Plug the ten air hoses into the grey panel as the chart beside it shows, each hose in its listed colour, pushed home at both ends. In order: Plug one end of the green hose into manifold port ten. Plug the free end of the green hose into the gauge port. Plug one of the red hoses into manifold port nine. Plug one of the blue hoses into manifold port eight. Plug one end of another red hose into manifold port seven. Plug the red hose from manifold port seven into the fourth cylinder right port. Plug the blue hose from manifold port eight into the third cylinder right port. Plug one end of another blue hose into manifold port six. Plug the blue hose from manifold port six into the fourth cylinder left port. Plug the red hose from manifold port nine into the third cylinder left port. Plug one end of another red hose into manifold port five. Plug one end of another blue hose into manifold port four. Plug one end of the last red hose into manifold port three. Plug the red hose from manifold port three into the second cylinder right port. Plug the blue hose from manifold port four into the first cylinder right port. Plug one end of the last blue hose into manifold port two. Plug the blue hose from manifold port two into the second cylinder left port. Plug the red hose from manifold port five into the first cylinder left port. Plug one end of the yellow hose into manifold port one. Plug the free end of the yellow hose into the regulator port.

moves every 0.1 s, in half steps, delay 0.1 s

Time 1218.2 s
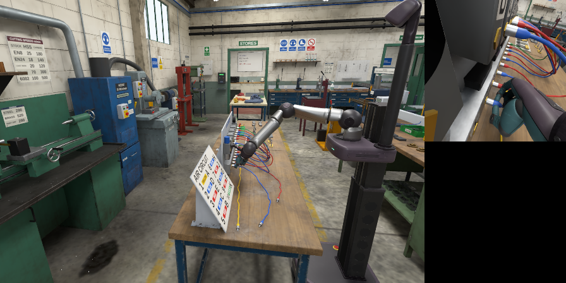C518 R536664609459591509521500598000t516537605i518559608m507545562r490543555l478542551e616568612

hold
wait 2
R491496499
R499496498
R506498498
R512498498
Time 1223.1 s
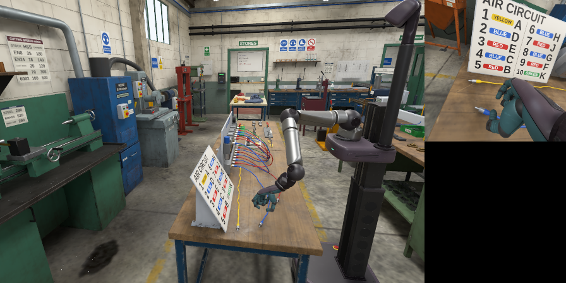C518 R557663480483594471413500549015t517526607i517568608m507544574r490540566l479539560e605568558

R503554497498498501500
R502538501
R503520503
hold
hold
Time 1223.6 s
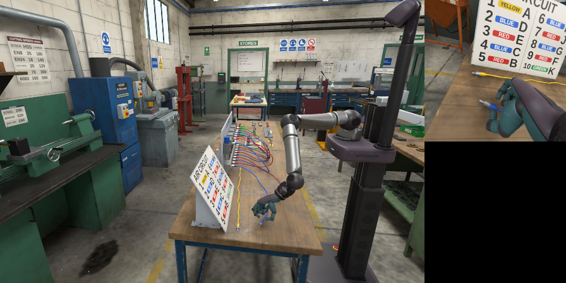C518 R557673479484594470412500548015t517526607i517568608m507544574r490540566l479539560e605575555

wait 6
R498504501500502500500t500502499i500498499
R496510499t500508497i501493497m500500498r500500498l500500498
R495518497500504500500t500503499i500497499m500500499r500500499l500499500
R495524497500504500500t500509497i501492497m500500497r500501498l500500498
R498526499t500499501i500500501m500500501r500500501l500500501
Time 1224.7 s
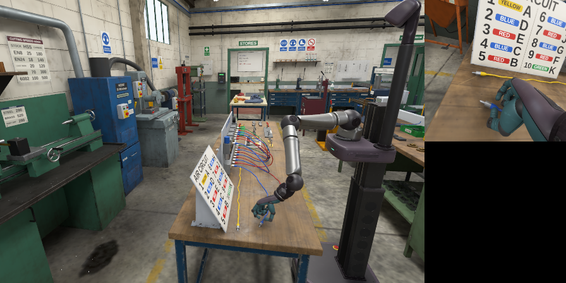C518 R556674478483594470413500549007t517531605i518563606m507544573r490540565l479539559e605577554

R500524500t501504499i501494499m500500499r500500499l500501499
R502520501t500495503i499504503m500500502r500500502l500500501
R502514501t500496502
R502508501
hold
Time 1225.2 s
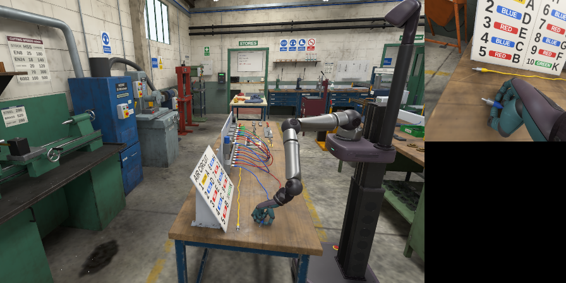C518 R556679478483594470414500550005t518532606i518562607m507544573r490540565l478539559e606580552

hold
Rt500504500i501495500
hold
hold
Rt499503500i500495500
Rt500502499i500496498r500500499
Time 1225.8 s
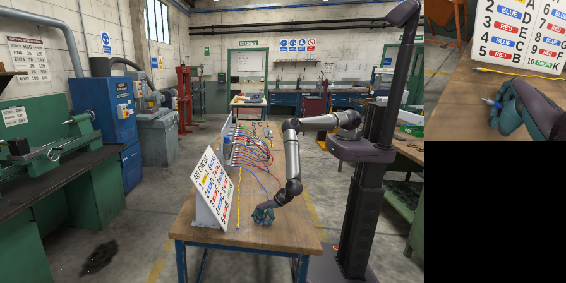C518 R556680478483594470414500550004t518533606i519560608m507544574r490540566l478539559e606580552

Rt501510495i502490494m500500497r500500497l501500498
R502502501t502517490i504484489
Rt502519489i504483489m500500497r500500497l501500497
Rt502519489i504482489m500500497r500500497
Rm500500497r500500497l500500498
